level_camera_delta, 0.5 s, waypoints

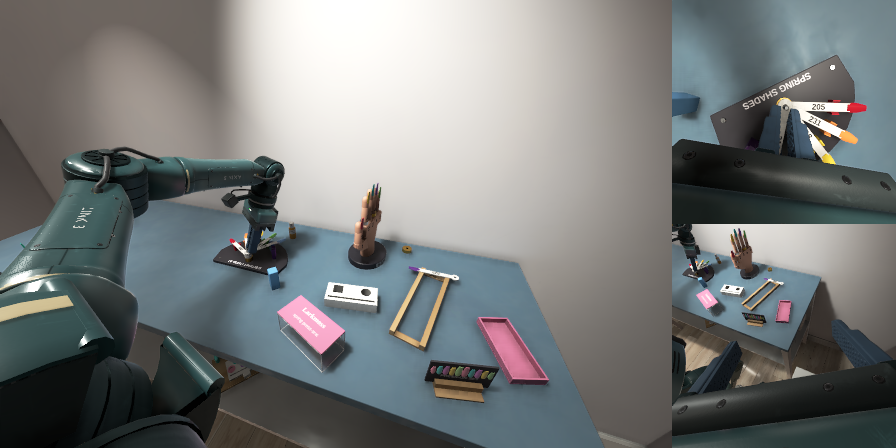R 378 84 -43, -13 56 82, 97 -12 23, 110. L -225 392 537, -30 93 -20, -56 0 83, 10. Base. Head 35 31. Camera 440, 0 51 86, 100 0 0

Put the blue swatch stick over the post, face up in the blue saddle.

R500500500 L500493500500500500515 B500500500
